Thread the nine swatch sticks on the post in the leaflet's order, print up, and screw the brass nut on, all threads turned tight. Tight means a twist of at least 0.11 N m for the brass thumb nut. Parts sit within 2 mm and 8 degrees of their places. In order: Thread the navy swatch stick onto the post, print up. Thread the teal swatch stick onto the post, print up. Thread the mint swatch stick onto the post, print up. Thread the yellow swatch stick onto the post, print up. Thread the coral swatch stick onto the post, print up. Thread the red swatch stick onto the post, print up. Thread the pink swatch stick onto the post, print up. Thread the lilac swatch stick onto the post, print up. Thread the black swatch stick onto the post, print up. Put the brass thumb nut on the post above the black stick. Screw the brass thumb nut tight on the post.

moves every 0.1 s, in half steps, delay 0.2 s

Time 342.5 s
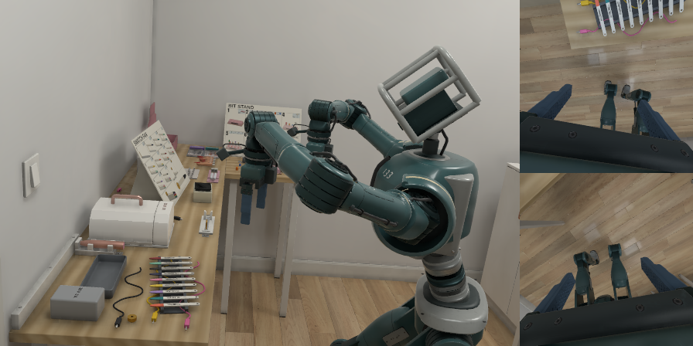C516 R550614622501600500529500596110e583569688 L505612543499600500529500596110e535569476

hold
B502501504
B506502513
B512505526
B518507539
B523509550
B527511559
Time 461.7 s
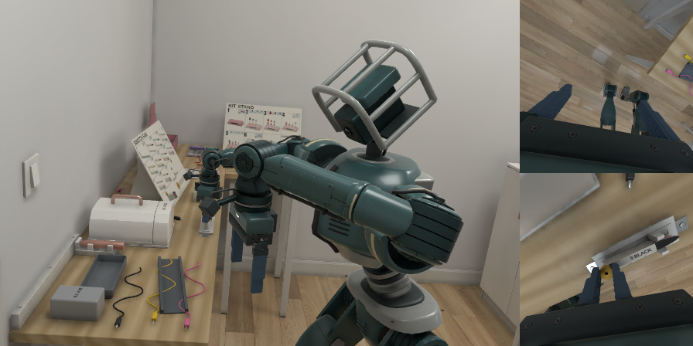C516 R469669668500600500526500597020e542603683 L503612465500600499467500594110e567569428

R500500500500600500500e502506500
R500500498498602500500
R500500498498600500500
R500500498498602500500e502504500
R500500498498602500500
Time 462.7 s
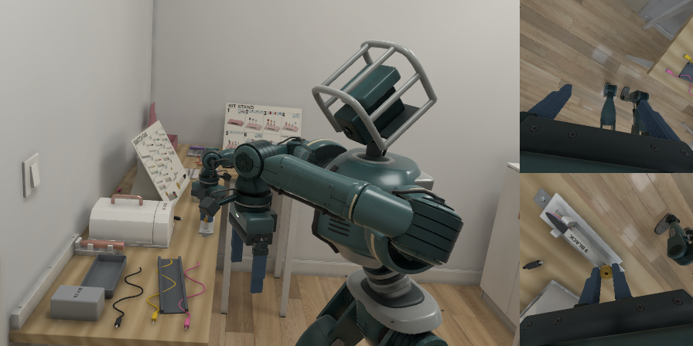C516 R469669669500600500583500444020e542605683 L503612465500600499467500594110e567569428

R500500498498602502500
R500500498498602500500e502504500
R500500498498600500500
R500500498498602500500
R500500498498602500500e502504500
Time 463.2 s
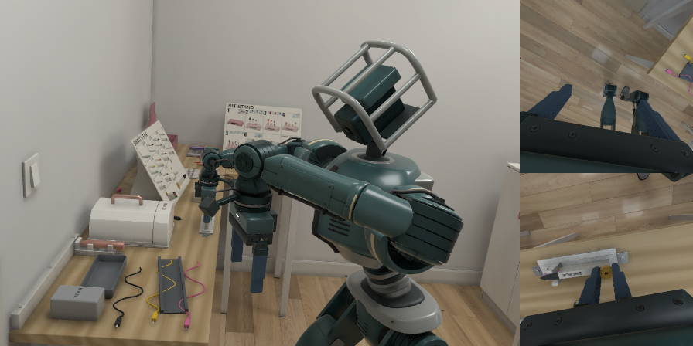C516 R469669668500600500510500401020e542605683 L503612465500600499467500594110e567569428

R498500498498602500500
R498500498498602500500e502506500
R500500498498602500500
R500500500498602502500
R500500500500600502500e502504500
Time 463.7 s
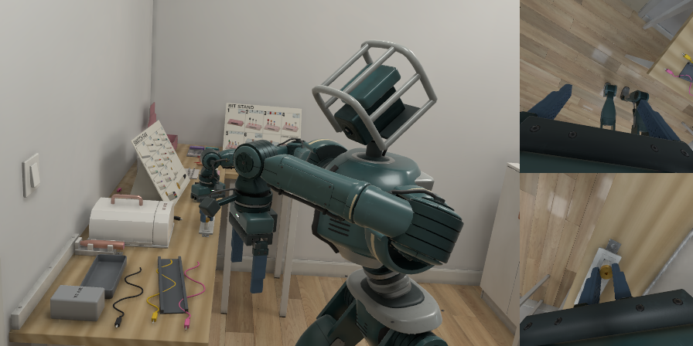C516 R469669668500600500418500443020e542606682 L504612465500600499467500594110e567569428

R498500498500600500500
R498500500498602500500e496506498
R500500500498594500500
R500500500498558500500
R500500498500520500500
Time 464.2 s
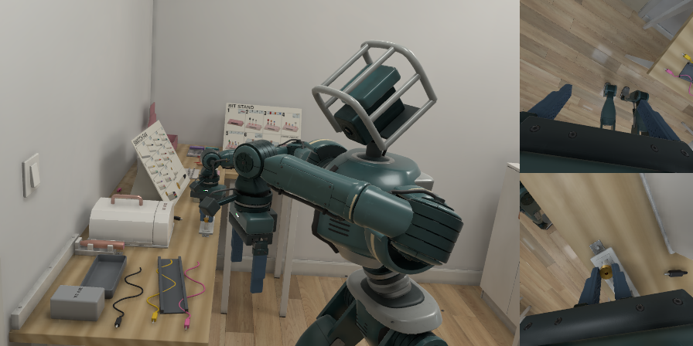C516 R469669668500600500406500534020e542607682 L503612465500600499467500594110e567569428

R500500498500504500500
hold
R500500500500506500500
R500500500500542500500
R500500500498574500500e502504500
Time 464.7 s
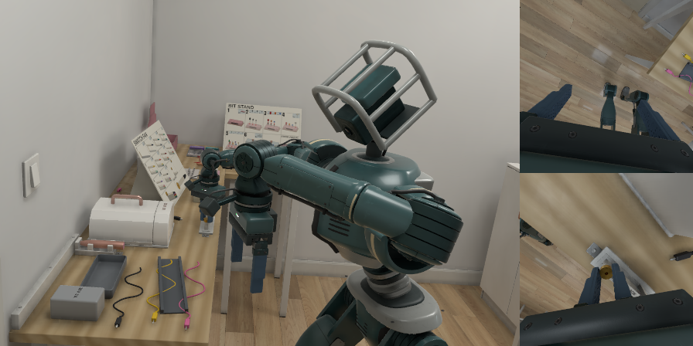C516 R469669668500600500414500551020e542607682 L503612465500600499467500594110e567569428

R500500500498556500500
hold
R500500498500502500500
hold
hold
